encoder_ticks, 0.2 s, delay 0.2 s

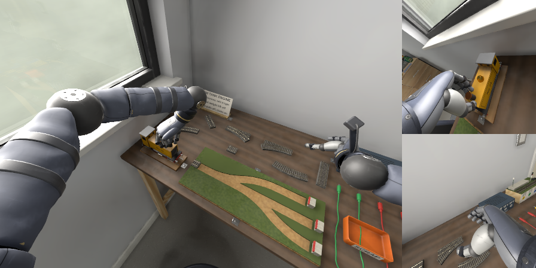R joints 19 85 -38 134 12 -74 156, 499 -401 191, 74 20 -64, 26 -97 0, 75, tips 15 2 124, 21 92 125, 4 92 125, -12 93 122, -28 94 107. L joints 91 8 -109 66 89 -109 164, 564 122 118, 0 0 -100, 32 -95 0, 23, tips 15 -28 124, 24 -65 125, 6 -66 125, -10 -41 61, -22 -40 55. Torso joints 749. Base. Camera 131 0 612, 70 0 -72, 0 -100 0
2264,3013,1615,3567,2189,1208,3819,75,15,2,124,21,92,125,4,92,125,-12,93,122,-28,94,107,3083,2143,808,2796,3059,808,3916,23,15,-28,124,24,-65,125,6,-66,125,-10,-41,61,-22,-40,55,749,0,0,2048

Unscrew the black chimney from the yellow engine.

2264,3013,1615,3568,2189,1207,3819,76,15,1,124,21,92,125,4,92,125,-12,93,122,-28,94,107,3085,2147,809,2804,3060,807,3919,23,15,-28,125,24,-65,125,6,-66,125,-10,-41,64,-21,-39,59,749,0,0,2048
